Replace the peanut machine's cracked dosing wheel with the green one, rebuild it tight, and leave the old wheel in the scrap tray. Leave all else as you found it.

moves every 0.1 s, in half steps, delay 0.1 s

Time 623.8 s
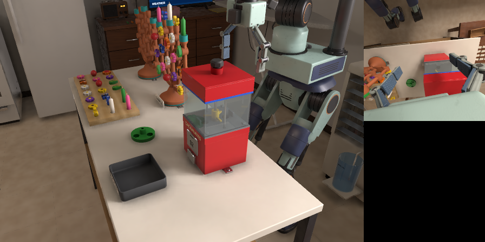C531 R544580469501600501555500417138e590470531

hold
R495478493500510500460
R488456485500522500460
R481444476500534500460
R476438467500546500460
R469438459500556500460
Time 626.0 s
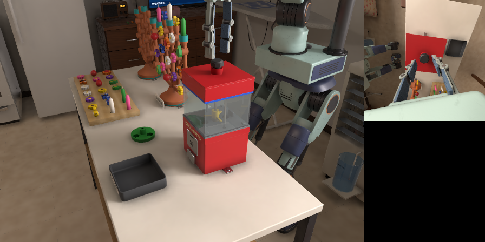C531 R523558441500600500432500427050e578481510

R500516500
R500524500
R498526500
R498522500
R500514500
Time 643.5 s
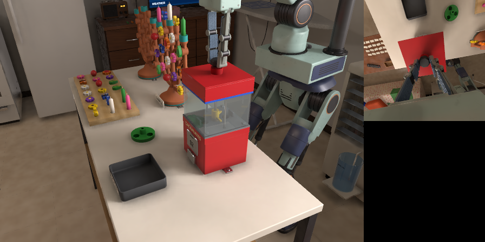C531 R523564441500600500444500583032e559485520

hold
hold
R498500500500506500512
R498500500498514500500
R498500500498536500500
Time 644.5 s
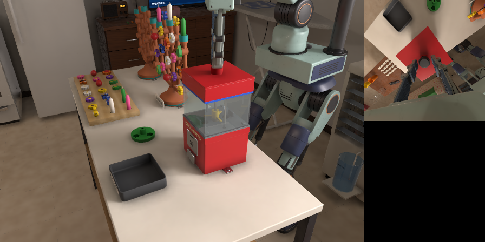C531 R522565441500600500520500598044e564483518

R500500500500606500500
R500500500500604500500
R500500500500606498500
R500500500498608498500
R500500500500608500500
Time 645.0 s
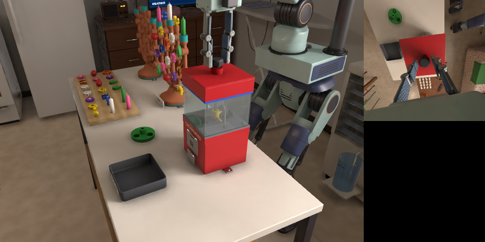C531 R522565441500600500593500536044e568482516

R500500500500608500500
R500500498500604500500
R500500500500604498500
R500500500498604498500
R500498500498606500500
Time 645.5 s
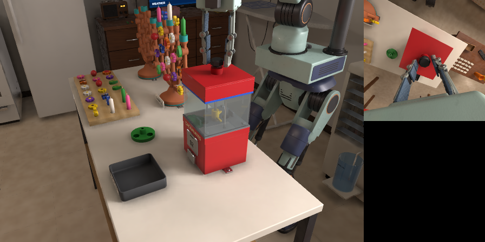C531 R522565441500600500580500439044e572481513

R500498500500606500500
R500500500500606498500
R500502500500606498500
R502500500500606498500
R500500500500606500500
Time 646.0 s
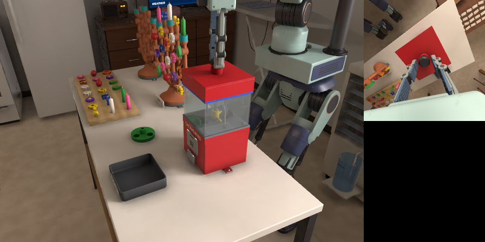C531 R523564441500600500492500400044e576481510

R498500500500606500500
R500500500500606498500
R500500500500606498500
R500500500500606500500
R500500500500602500500
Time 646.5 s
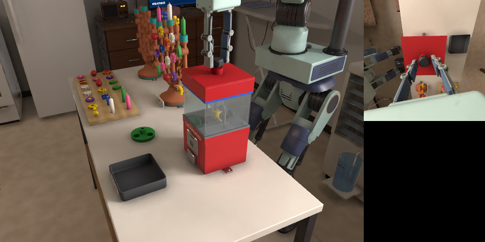C531 R522564441500600500411500454044e579481508

R502500500500596500500
R500500500500578500477
R500500500500554500500
R500500500500528500500
R500500500500506500500
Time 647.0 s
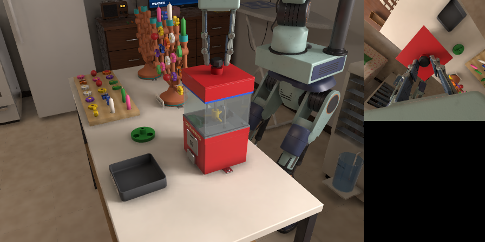C531 R523564441500600500401500514033e581482506

R500500500500488500500
R500500500500464500500
R500500500500440500500
R500500500500418502500
R500500500500402502500
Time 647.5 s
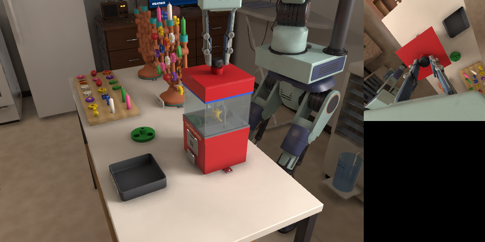C531 R523564441500600500404500472032e580481507

R500500500500394502500
R500500500500392502500
R500500500500392502500
R498500500500390500500
R498500500500392500500
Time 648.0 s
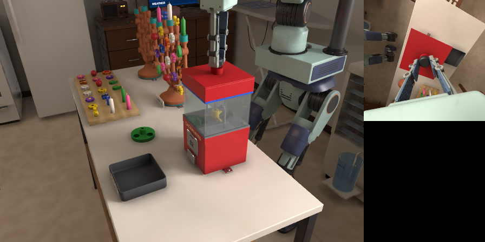C531 R523564441500600500474500404032e576481510

R500500500500394500500
R500500500500394502500
R500500500500394502500
R498500500500392500500
R498500500500394502500
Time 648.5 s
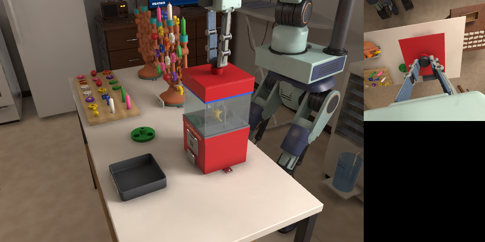C531 R523564441500600500568500427032e573481513

R498500500500394502500
R498500500500392502500
R500500500500392502500
R500500500500394502500
R500500500500392504500
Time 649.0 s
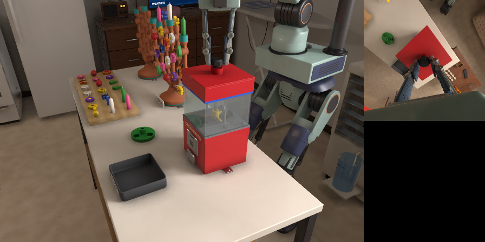C531 R523564441501600500598499518032e569482515

R498500500500390504500
R498500500500394502500
R498500500498392502500
R498500500498394502500
R498500500498394502500
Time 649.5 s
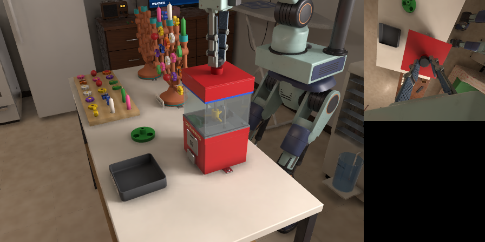C531 R523564441501600501536499593032e565483517

R498500500498392502500
R498500500498392502500e478506517
R498500500500406502500
R498500500500420500500
R498500500500454500500
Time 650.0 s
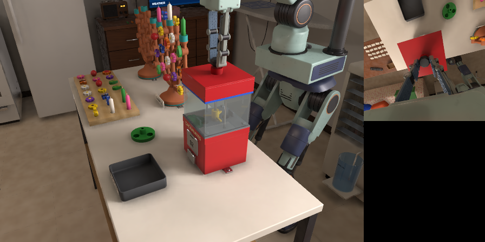C531 R523564441500600500447500585032e559485520

hold
R498500500500498500500
hold
hold
R498500500500506500512
R498500500500514500500
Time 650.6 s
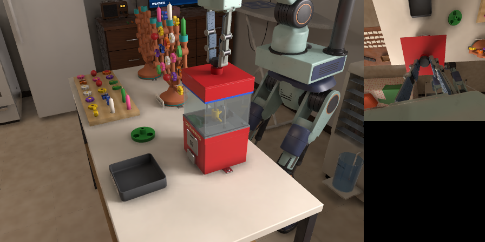C531 R523564441500600500441500581032e559485520

R500500500500536500500
R502500500498560500500
R502500500500582500500
R500500500500598500500
R502500498500606500500
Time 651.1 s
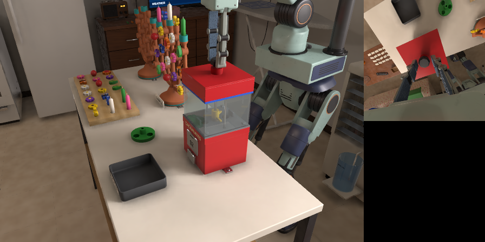C531 R522564441500600500490500600044e562483519

R502500500500606500500
R500500500498604498500
R500500500498606498500
R500500502500608500500
R500500500500608500500
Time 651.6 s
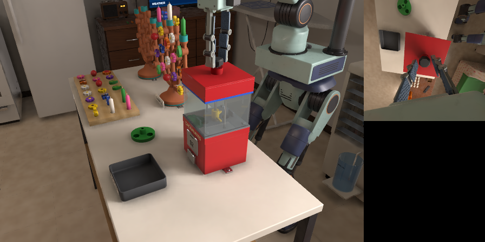C531 R523564441500600500579500561044e567482516

R500500500500606498500
R500500500500604498500
R500500500500606500500
R500500500500608500500
R500500500500604498500
